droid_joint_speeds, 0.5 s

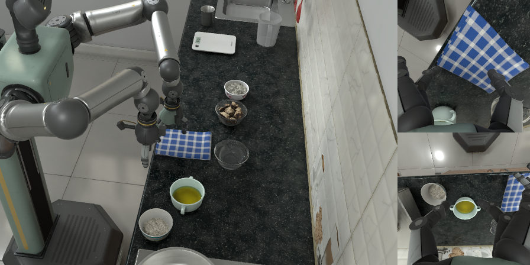R joints 131 33 -116 118 -73 29 80, 456 -152 226, -1 -1 -100, -3 100 -1, 55, tips 0 -37 145, 23 102 129, 0 35 146, -23 101 131. L joints 105 26 -113 106 -70 8 24, 498 110 70, 0 -1 -100, 82 57 -1, 92, tips 0 58 145, 23 -102 129, 0 -52 147, -23 -102 129. Torso joints 734. Camera 668 -1176 1345, -3 72 -69, 99 11 6

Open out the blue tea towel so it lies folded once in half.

[0.00, 0.00, 0.00, 0.00, 0.00, 0.00, 0.00, 0.56, 0.000, 0.000, 0.000, 0.000, 0.000, 0.000, 0.000, 0.000, 0.000, 0.000, 0.000, 0.000, 0.05, -0.03, -0.03, 0.11, 0.03, 0.00, 0.82, 0.35, 0.000, 0.002, -0.002, 0.000, -0.006, -0.003, 0.000, -0.021, 0.000, 0.000, -0.006, -0.003, 0.000]
